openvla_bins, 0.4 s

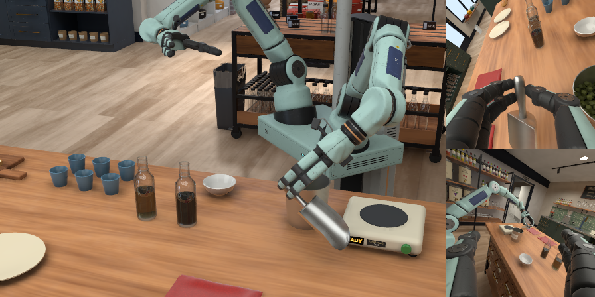R -97 -321 1965, 55 37 -75, -81 4 -58, 152, tips 0 -92 177, 15 90 178, -15 90 178. L 161 90 1424, -72 66 22, 30 0 96, 15, tips 0 18 176, 15 -20 178, -15 -17 178. Camera 804, -2 -92 -38

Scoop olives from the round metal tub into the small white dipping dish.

128 128 128 128 128 128 255 128 128 128 128 128 128 128 128 128 122 84 126 171 120 162 1 128 128 128 128 128 128 128 128 128
